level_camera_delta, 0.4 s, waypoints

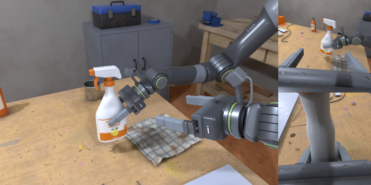R -101 445 649, -77 53 -35, -42 1 91, 56. L 87 285 445, -71 26 65, 68 0 73, 110. Camera 1363, 0 47 88, 100 0 0

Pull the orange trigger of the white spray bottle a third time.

R441517566500520499496 L500500500500500500500
